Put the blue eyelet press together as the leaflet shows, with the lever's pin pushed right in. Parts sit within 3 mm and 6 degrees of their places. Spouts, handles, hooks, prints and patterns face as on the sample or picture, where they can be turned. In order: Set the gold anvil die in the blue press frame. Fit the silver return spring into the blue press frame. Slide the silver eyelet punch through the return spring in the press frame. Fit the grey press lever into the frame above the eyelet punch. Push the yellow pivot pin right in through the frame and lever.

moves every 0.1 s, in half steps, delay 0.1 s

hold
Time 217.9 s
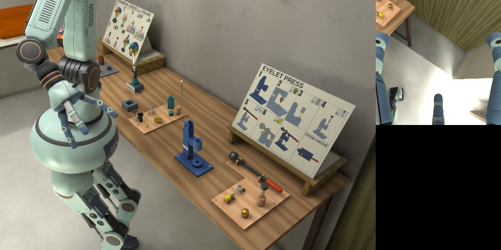C536 R435636435560567457436510424142t500418647i571541647m429541647e420545529

E503505
E508516
E511523
E509519
hold
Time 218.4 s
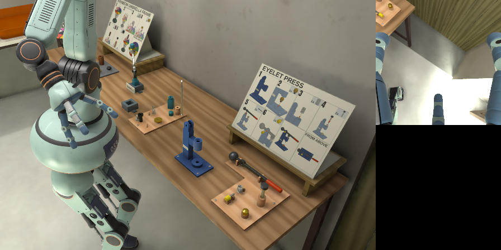C536 R435636435560567457436509424142t500418647i571541647m429541647e420545529

hold
hold
hold
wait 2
R514510500500492503500t500505500i495497500m505497500
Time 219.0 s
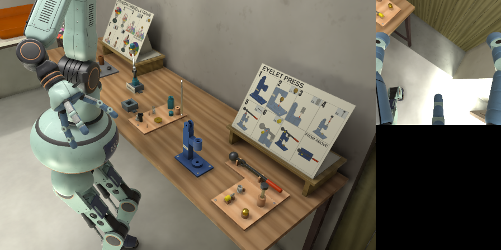C536 R435636435560567457436509424142t500418647i571541647m429541647e420545529

R530522502500484506500t500512500i490494500m510494500
R545534503500474508500t500511500i490494500m510494500
R555540505498468510500t500509499i491495499m509495499
R562546504497464511500t500506500i491495500m509495500
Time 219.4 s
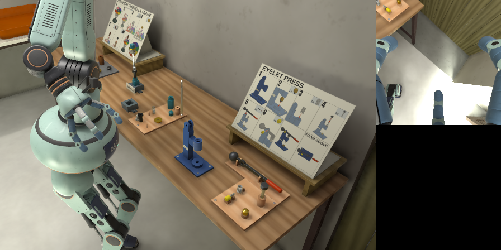C536 R442641436562570466447506416123t500430647i560535647m440535647e418544524

R564546505494464511500t500505500i490495500m510495500
R564546505494464511500t500506500i490494500m510494500
R562546507494464511500t500507500i490494500m510494500
R561546505493466510500t500508500i490494500m510494500
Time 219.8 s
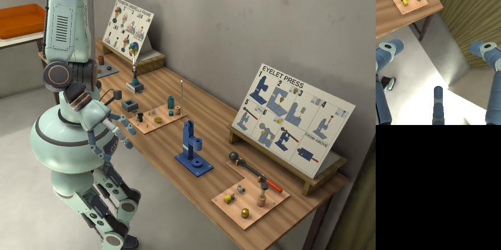C536 R456652437563575480471499404100t500438647i548528647m452528647e417544512

R564546505493464510500t500508500i490494500m510494500
R564544505491466508500t500508500i490494500m510494500
R562546507491466508500t500509500i490494500m510494500
R562546507490466507500t500509500i489494500m511494500
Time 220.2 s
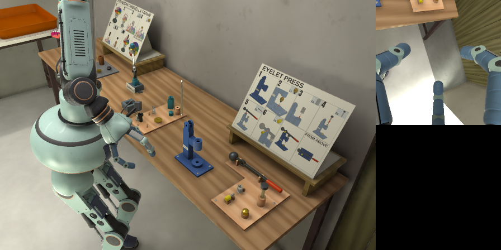C536 R470662438561579492497492400075t500448647i537521647m463521647e421546499

R562546507489466508500t500511500i489494500m511494500
R561546505487468507500t500512500i495497500m505497500
R562544507486468505500t500512500i495497500m505497500
R562544507486468505500t500512500
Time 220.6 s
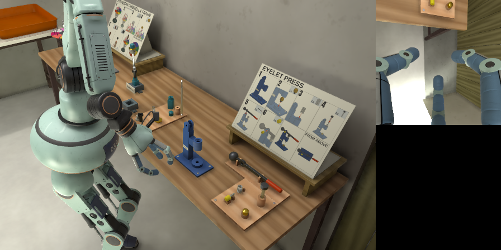C536 R483672440557582500523484404050t500462647i526515647m474515647e429550488

R562546507486468505500t500503499i494496498m506496498
R562546507486470505500t500511496i484491493m516491493
R562546507484470504500t500504499i496498499m504498499
R562546507484470504500t500509498i492496497m508496497
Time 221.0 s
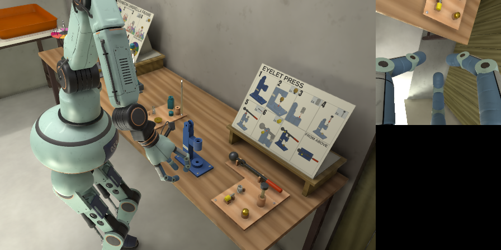C536 R497682441552585504546476414026t500473645i516509643m484509643e439556481

R562546507483470503500t500498502i508505503m492505503
R561544505483470503500
R562546507483470503500
R561544508482472501500t500499501
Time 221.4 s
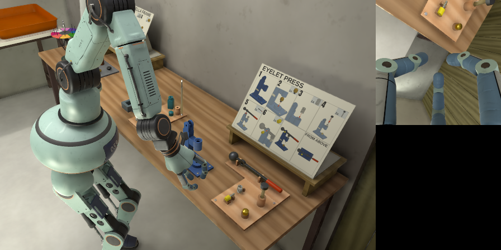C536 R511692442549587505565468431034t500473646i521512646m479512646e450564477

R561546508482474501500i502501501m498501501
R562546507482474501500
R562546507482472501500
R562546507483474500500
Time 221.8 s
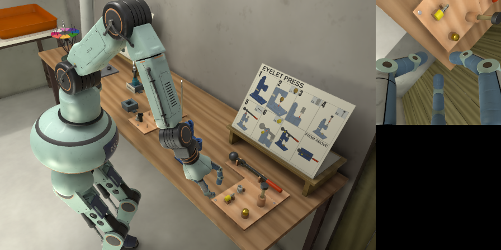C536 R524702444547588503578461451038t500473647i523514647m477514647e461573475

R562544507482474498500
R562546507480474500500
R559546507480476500500
R559548507480478500500
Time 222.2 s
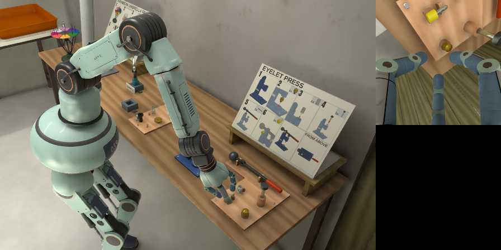C536 R538712445546589500586456472038t500473647i523514647m477514647e470583474

R552546505482478498500
R538538502486484500500
R524530499490490501500
R511516500
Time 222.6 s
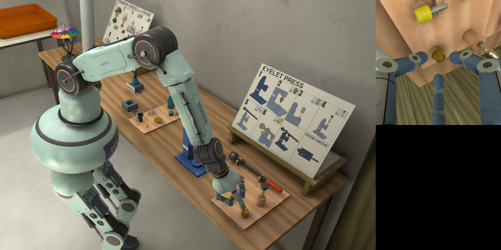C536 R547721446546589496588454490038t500473647i523514647m477514647e478593475

R503504500499498499500
hold
hold
R506510494
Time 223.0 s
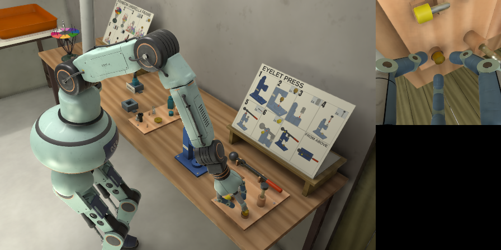C536 R548722446546589496588454492038t500473647i523514647m477514647e479596475

R513520487
R513524487
R513522490
R511520495
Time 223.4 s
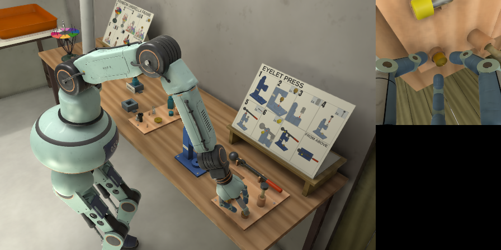C536 R550726444546589496588454492038t500473647i523514647m477514647e481599474

R510518499
R506512500
R503504500
hold
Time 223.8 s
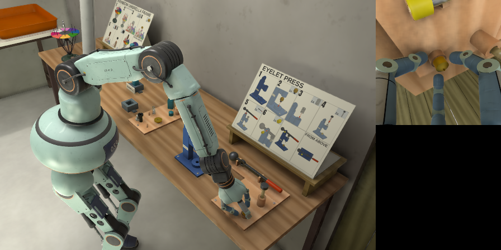C536 R552729443546589496588454492038t500473647i523514647m477514647e482603473

Rt500506500i496497500m504497500
hold
Rt500506500i495497500m505497500
Rt500506500i495497500m505497500
Rt500506500i495497500m505497500
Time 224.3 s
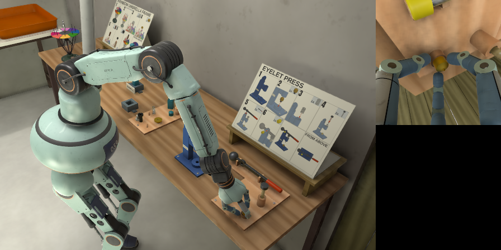C536 R552729443546589496588454492028t500479647i520511647m480511647e482603473

Rt500506500i495497500m505497500
Rt500506500i499500500m501500500
Rt500502499i495498498m505498498
Rt500504497i491496496m508496496
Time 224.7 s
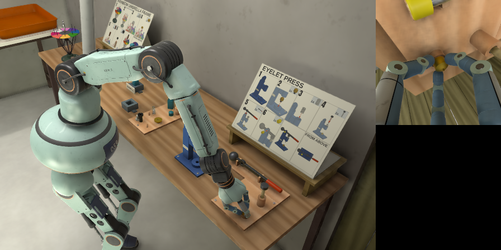C536 R552729443546589496588454492020t500485647i518510648m483509648e482603473

hold
Ri493496497m507497497
Rt500502499
hold
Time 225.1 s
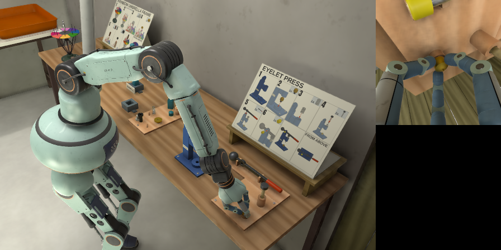C536 R552729443546589496588454492018t500487646i517509647m484509647e482603473

hold
R500496500
R500492500
R500482500
R500474500i492498496
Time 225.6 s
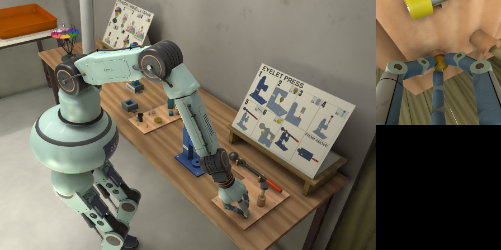C536 R552729443546589496588454492018t500486646i517508647m484509647e482603473

R501470499
R500474500501500501500
R500484500
hold
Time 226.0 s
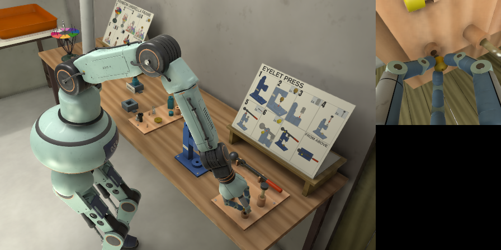C536 R552723443546589496588454492018t500486646i517509647m484508647e480599474

hold
R494498508499494501500
R487494515499488501500
R478490527497480503500
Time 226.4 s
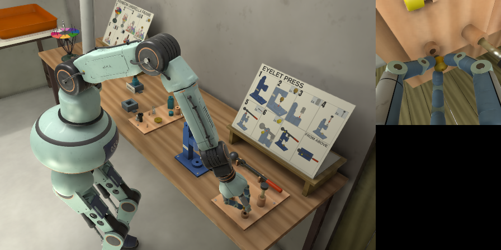C536 R552722444545589497589454493018t500486646i517509647m484508647e480598475

R471488534497474506500
R467486541497470506500
R463486545497466506500
R461488546497466506500
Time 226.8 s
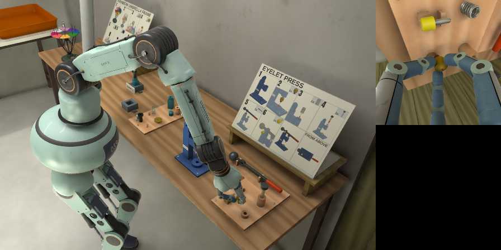C536 R546720451543590502590457511018t500486646i517509646m484508647e478593476

R461490546500466506500
R461494546500464506500
R463494548499464504500
R463496548500464503500
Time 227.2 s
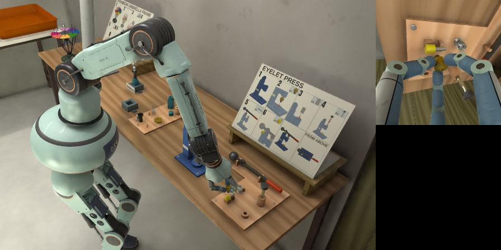C536 R538718461537592511586461534018t500486646i517509646m484508647e476587479

R461496546500464503500
R461500546501464504500
R463502548503464503500
R463504545503464503500
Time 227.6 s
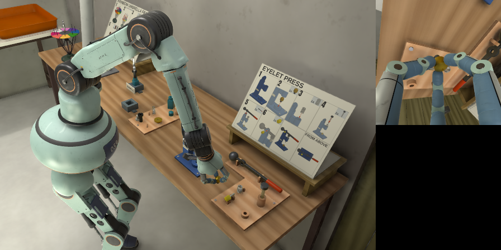C536 R529717472531593520574463556018t500486646i517509646m484508647e475584481

R463506545504464501500t500501500i493499498m508498497
R463508545504466501500
R463510545504466501500
R464512543506464500500
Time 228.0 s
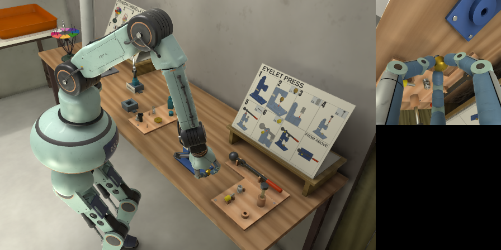C536 R521719482523593529557463573018t500486646i517509647m484508647e475583483

R467514543506464500500
R472514543506466500500
R480512545507466499500m508498496
R488510539506470497500
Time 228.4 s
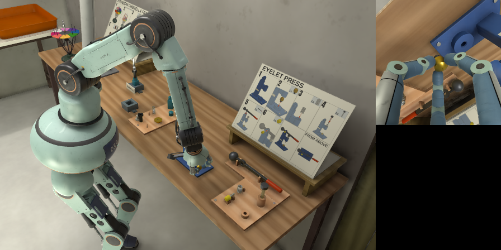C536 R513722492514592538536460584018t500486646i517509647m484508647e477585484

R495508532504474496500
R501506524503480497500
R503504514503488497500
R501502507501494499500
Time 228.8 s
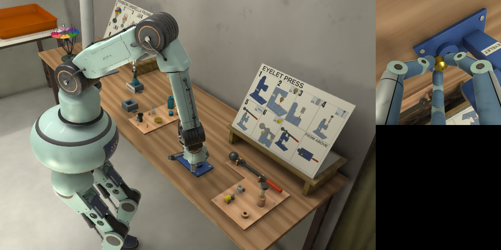C536 R512724499508590543518457588018t500486646i517509647m484508646e479587486

R500500503t500502499
hold
Ri492498497
R500500503
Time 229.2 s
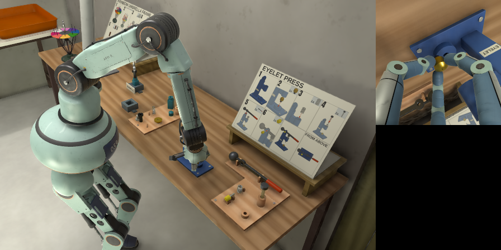C536 R512724500507590543516456588018t500486646i517509647m484508646e480587487

R503504514
R504506527
R504508533
R505508531m507499497
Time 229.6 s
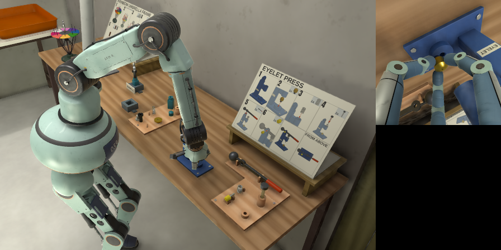C536 R513725504507590543516456588018t500486646i517509647m484508646e481588488

R503508520
R501508510
R500510503
R500510500
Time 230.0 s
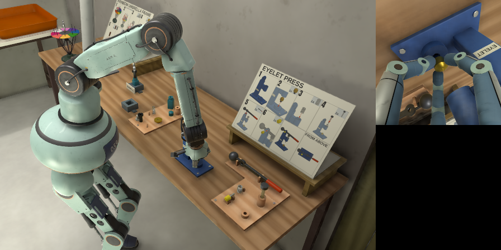C536 R513727508507590543516456588018t500486646i517509647m484509646e482589491

R500508500
R500508500499500499500
hold
hold
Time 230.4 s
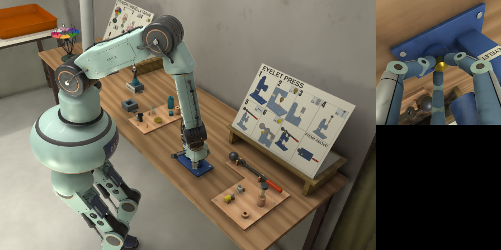C536 R513729508508590543515456589018t500486646i517509647m484509646e483591491

hold
Rt500501500i496499499m504499499
Rt500499500i499500500m501500500
Rt500498500i502501500m498501500
Rt500496500i503502500m497502500
hold
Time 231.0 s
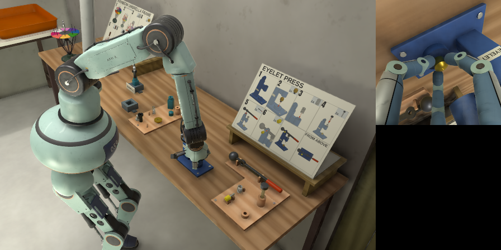C536 R513729508508590543516456589020t500485646i518509647m483509647e483591491

Rt500496500i501501500m499501500
Rt500496501
Rt500495501
hold
Rt500495501
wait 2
Rt500495502
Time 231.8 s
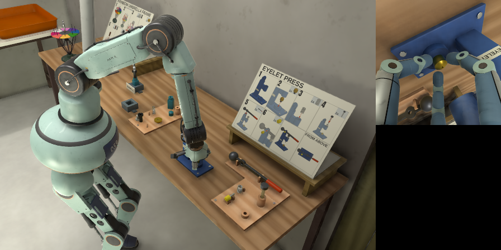C536 R513728508508590543516456589026t500481645i520511647m481510647e483590491

R500494494
R499478487500504503500
R496464476497510506500t500498501
R495456466494518508500t500501500
R492458460491526511500t500502499i499500499
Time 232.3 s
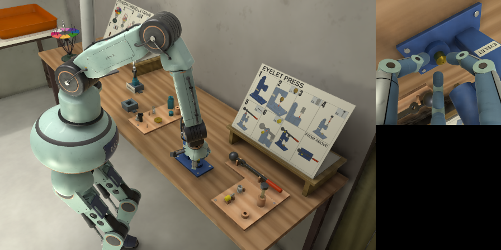C536 R513724505508591542520458588029t500477647i520511647m481510647e481587490

R494466459490530513500
R501476460488532514500t500496500i503502500m496503500
R512486463487534513500t500496500
R529494466487534510500i503502500m497502500
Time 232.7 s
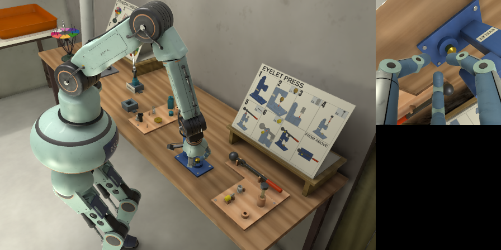C536 R512717496508594534542466584029t500477646i520511647m481511647e475579490

R543500470486534508500
R551504472486534505500
R554504473486534503500
R554502473487536501500
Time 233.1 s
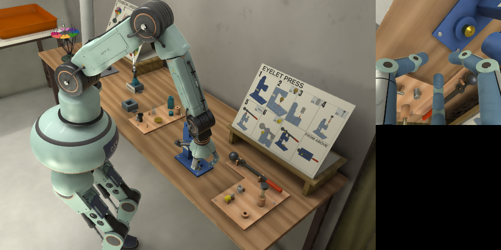C536 R520716489510597522564477574035t500474646i522513647m478513647e476580491

R551502472489536500500
R550502474489536497500
R550504474490536496500
R550504474492538494500
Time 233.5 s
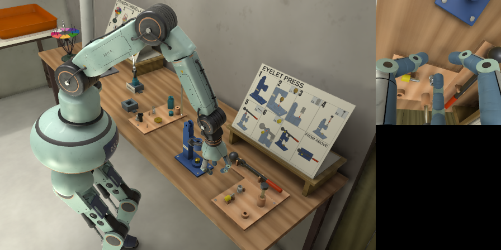C536 R532717482514598510581482556035t500474646i523513647m478513647e479583492

R550502474493538493500
R550502474492536491500
R548506475493536490500
R543512478496536490500
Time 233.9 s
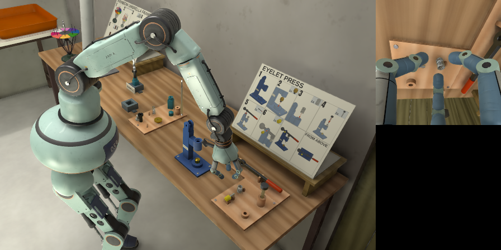C536 R543717476520598500592481533035t500474646i523513647m478513647e482587493

R531522483499532493500
R521526490499524496500
R511522495499518499500
R504514499500510500500
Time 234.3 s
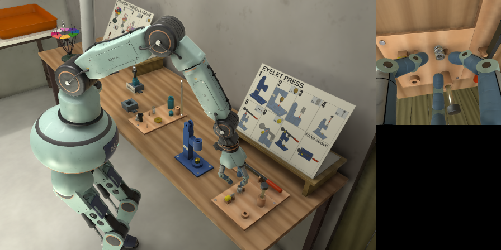C536 R550721473525597494596476512035t500474646i523513647m478513647e485592493

R500506500501504499500
hold
hold
R500500500
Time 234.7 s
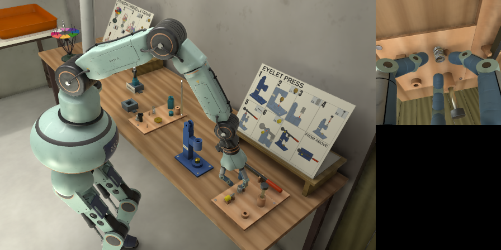C536 R551723472525597493597476507035t500474646i523513647m478513647e486594493

R503506500
R507516499
R510524499499500501500
R509526497
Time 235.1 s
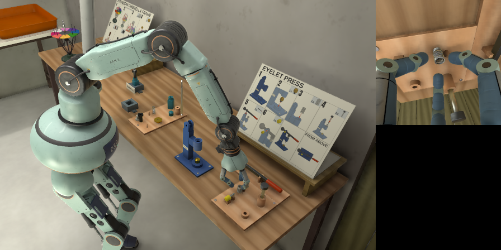C536 R552725472525597493597476507035t500474646i523513647m478513647e487595493

R509524497
R506520497
R504516499
hold
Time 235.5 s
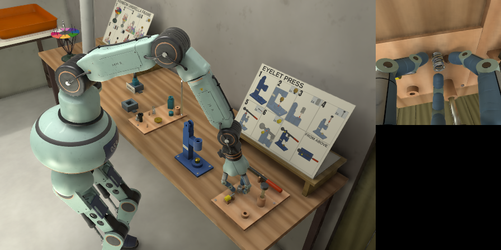C536 R553730472524597492597476507035t500474646i523513647m478513647e489600492

hold
Rt500504500i496497500m504498500
hold
Rt500504500i495498500m504498500
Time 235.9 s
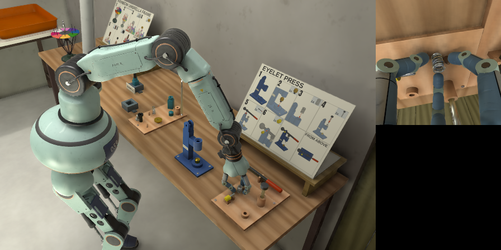C536 R554730472524597492597476507032t500476646i521512647m479512647e489601492

Rt500504500i495498500m504497500
Rt500504500i495498500m504497500
Rt500504500i495497500m504497500
Rt500504500i495497500m505498500
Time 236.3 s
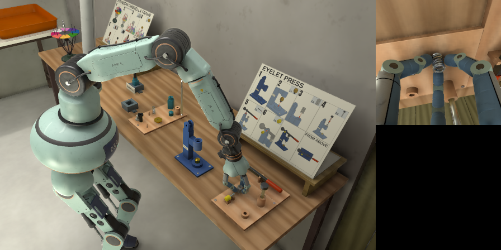C536 R554730472524597492597476507020t500481646i515509647m484509647e489601492

Rt500504500i495497500m505498500
Rt500501500i498499499m501499499
Rt500503498i494497496m505497496
Rt500504498i494496496m506496496
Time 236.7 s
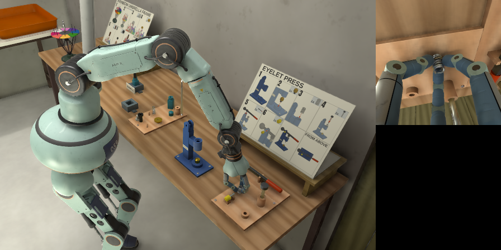C536 R554730472524597492597476507016t500483647i513508647m486508647e489601492

Rm506497497
Rm505498498
hold
Rt500504498
hold
R500496500
